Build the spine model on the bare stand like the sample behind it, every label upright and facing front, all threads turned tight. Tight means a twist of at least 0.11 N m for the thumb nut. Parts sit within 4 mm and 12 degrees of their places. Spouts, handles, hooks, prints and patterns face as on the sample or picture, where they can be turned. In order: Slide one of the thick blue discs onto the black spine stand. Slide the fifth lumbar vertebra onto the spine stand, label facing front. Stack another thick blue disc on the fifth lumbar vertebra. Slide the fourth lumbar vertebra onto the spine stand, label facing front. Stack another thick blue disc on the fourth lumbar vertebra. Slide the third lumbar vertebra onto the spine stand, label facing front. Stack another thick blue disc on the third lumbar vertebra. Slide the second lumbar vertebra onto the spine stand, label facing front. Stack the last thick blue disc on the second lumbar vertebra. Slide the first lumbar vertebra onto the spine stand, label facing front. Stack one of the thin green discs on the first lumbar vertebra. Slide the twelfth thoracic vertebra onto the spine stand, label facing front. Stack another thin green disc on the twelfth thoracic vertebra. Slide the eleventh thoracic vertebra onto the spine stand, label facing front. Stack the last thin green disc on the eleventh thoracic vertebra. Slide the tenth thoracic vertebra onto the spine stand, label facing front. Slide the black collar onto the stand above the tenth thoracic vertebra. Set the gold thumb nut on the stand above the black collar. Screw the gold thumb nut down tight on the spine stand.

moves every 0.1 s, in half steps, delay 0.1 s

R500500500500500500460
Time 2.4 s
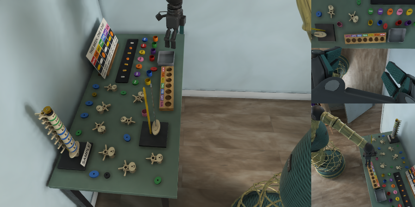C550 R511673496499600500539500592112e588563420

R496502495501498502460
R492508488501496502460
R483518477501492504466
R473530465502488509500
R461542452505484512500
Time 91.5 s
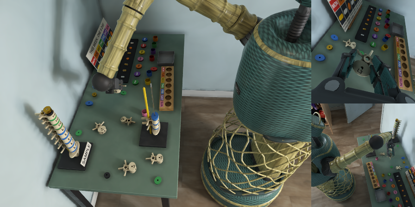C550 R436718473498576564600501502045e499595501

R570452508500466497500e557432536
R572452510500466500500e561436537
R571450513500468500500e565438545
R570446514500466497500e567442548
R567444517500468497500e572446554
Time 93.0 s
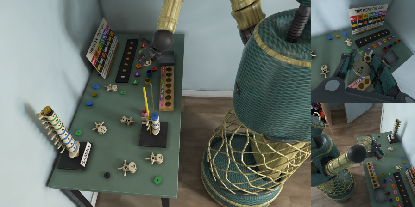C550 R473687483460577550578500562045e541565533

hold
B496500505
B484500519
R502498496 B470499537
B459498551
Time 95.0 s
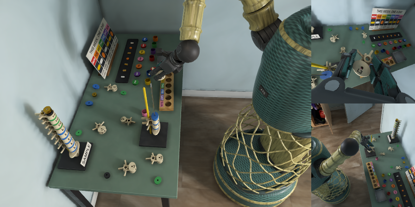C550 R487681450447577536556500583045e550564519

R469436461500468500500e516502537
R469436461500466500500e515502540
R472438461498464501500e515504540
R477444464498464501500e512508539
R481448466498464501500e508510540
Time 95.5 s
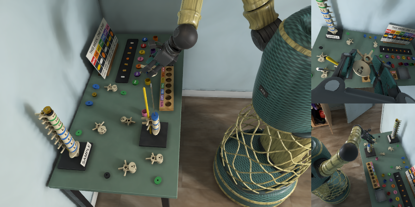C550 R480664440438577517527500596045e554565529

R486456465500466500500e504514536
R490464461500466500500e500514531
R496472456500466500500e495514522
R501478452498466501500
R504488449498470501500
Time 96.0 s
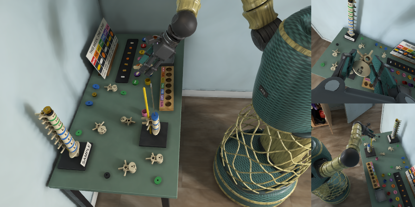C550 R478655429436577497494500600045e553568536

R506494448500476500500
R505498454500482500500e482506489
R506498464499486498500
R503498479499492498500
R502500487498496501500
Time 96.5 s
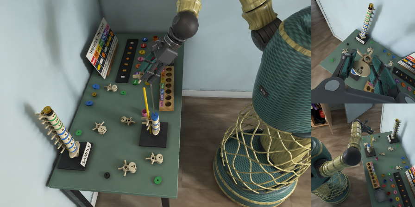C550 R479654418438577486479500598045e550569533

hold
hold
hold
hold
hold
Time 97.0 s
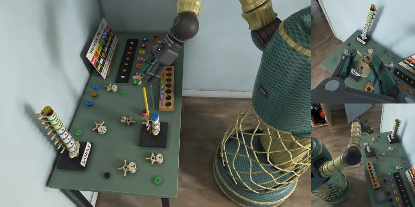C550 R479654417437576485478500598045e550569533

hold
hold
R501504502500498500500
R503512500
R503520500
R503524500501500502500
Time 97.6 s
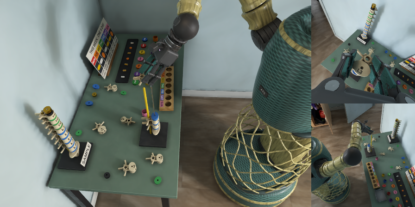C550 R479657418437576485477500597045e549569533

R502520499
R502516499
R500510500
R500506500
hold
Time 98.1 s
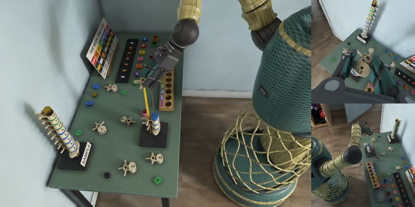C550 R479661418437576485477500597045e548569531

hold
hold
R500508500
R500520500e487508500
R502536499e480512496
R502554499e477512488
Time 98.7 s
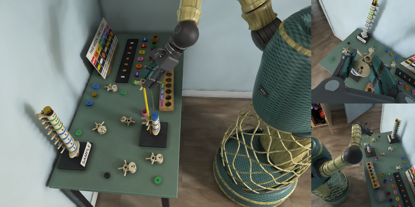C550 R479665418437576485477500597045e545571531

R502570499e469516482
R502584499e459522477
R501596502e451528473
R501600502e445536473
R503598500
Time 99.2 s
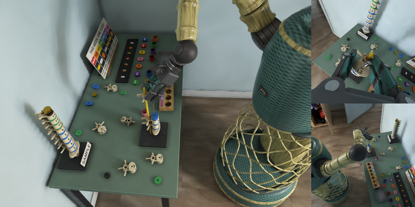C550 R479686418436576486477499597045e533578524

R502594499
R502580499
R503564500
R503550500
R503536500
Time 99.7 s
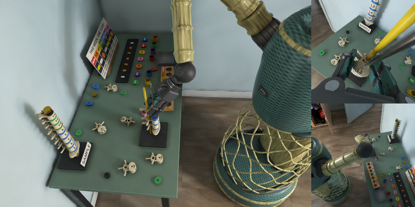C550 R479709418436576486477499597045e521588517

R503520500
R503508500
hold
hold
hold
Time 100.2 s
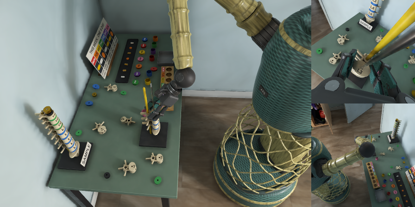C550 R479713418436576486477499597045e520590516

R503498500500498500515
hold
hold
hold
hold
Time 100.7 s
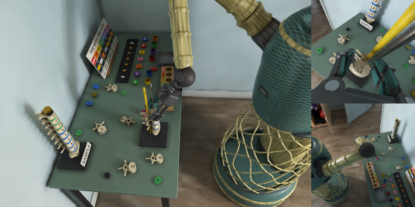C550 R479713418437576485476499597060e520590516

hold
R504498499
R511498501
R526494506
R543490511
R557484514500502500500
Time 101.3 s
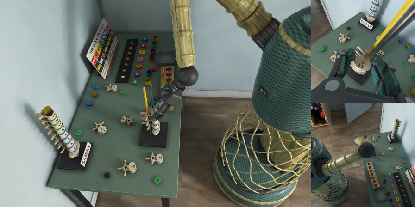C550 R485712419437576485476499597060e521589517

R564480522500506500500
R544478533500512500500
R507478549500518500500
R469478563500526500500e524494543
R441476569500532500500e521498543
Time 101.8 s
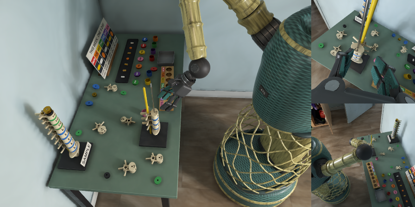C550 R491706430435575493490500600060e528585525

R425480566502536499500e513500531
R417484560503538500500e506502516
R412488554501536502500
R409494551501536502500
R408500547501538502500
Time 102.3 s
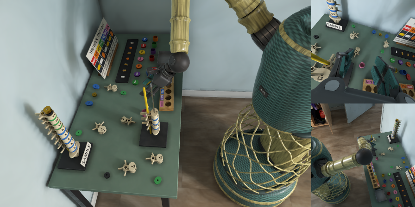C550 R469702447437576516524500597060e529586530

R406506541501538502500e472518479
R403510538500536500500
R403518538500536500500
R405522534501536502500e460532463
R405524531501536502500e456538461
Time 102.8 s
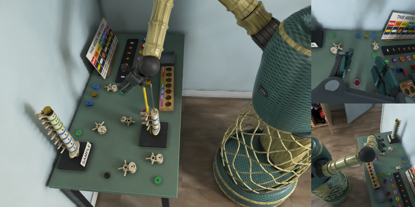C550 R443706458446576536556500583060e520593523

R404528532501534502500e455542460
R404532532500534500500e454548458
R406538528500534500500e454556455
R407540527500532503500e453562454
R408544528500532503500e453568454
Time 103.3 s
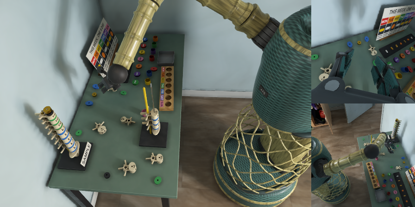C550 R417716467462577552580499560060e508607511

R410546527500532503500e453574451
R413550527501532502500e455582447
R414554526501530502500e456592445
R419560525501530502500e462600446
R426564524500528503500e462608443
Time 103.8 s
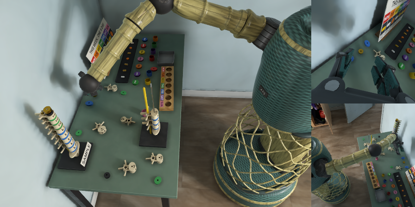C550 R393730475480577561594499533060e495631497

R437564519500526503500
R452562515501522502500
R467554507501516502500
R481544503500512503500
R491530502500508503500
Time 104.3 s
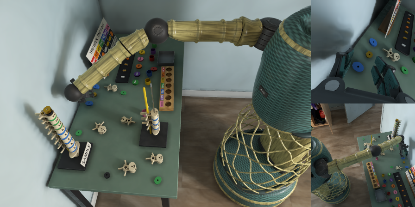C550 R382745479492577564599499513060e490656484

R497516500
R500508497
hold
R500500500500500500500
R500498500
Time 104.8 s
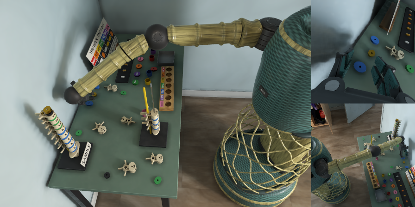C550 R381748479493577564599500512060e490659482

hold
hold
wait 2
R501506502
R501514504500502500500
R501524507
